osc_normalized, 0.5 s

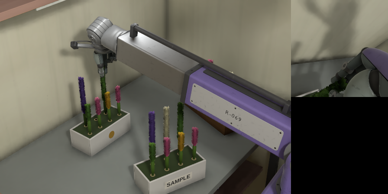R 826 -132 242, 0 -1 -100, 61 -79 1, 8, tips 16 36 121, 24 60 122, 5 58 122, -8 28 64, -17 31 57. Camera -139 899 986, 52 -68 -52, -80 -59 -2

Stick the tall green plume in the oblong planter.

[0.003, 0.000, 0.013, 0.000, 0.000, 0.000, 0.60, -0.001, -0.108, 0.027, 0.008, 0.074, 0.008, 0.000, 0.080, 0.013, 0.001, 0.004, 0.007, -0.008, -0.001, 0.002]
